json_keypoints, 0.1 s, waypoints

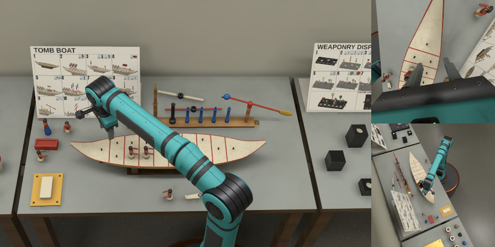R 509 307 170, -1 -1 -100, 93 36 -1, 52. Camera -588 331 1696, 57 -17 -81, -22 -97 5
{"arm": {"points": [510.1, 307.8, 289.7, 475.8, 294.2, 170.0, 543.0, 320.0, 169.5]}}

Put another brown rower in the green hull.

{"arm": {"points": [589.6, 389.0, 255.5, 566.7, 360.8, 135.6, 611.6, 417.0, 135.4]}}
